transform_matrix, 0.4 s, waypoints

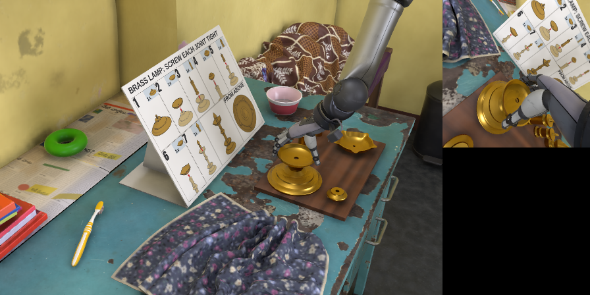R 478 -281 81, -6 4 -100, 83 -55 -7, 81, tips 1 3 105, 19 100 98, 1 101 100, -18 99 95. Base. Camera 750 629 734, -8 -83 -55, -100 9 1
matrix: 0.548 0.834 -0.062 0.478 0.836 -0.547 0.041 -0.281 0.000 -0.075 -0.997 0.081; gripper: 0.081; thumb: 0.001 0.003 0.105; index: 0.019 0.100 0.098; middle: 0.001 0.101 0.100; ring: -0.018 0.099 0.095
base: 0.000 0.000 0.000

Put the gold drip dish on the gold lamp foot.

matrix: 0.548 0.834 -0.062 0.478 0.837 -0.546 0.040 -0.281 -0.001 -0.074 -0.997 0.079; gripper: 0.070; thumb: 0.000 0.017 0.106; index: 0.018 0.098 0.098; middle: 0.001 0.096 0.102; ring: -0.017 0.093 0.097
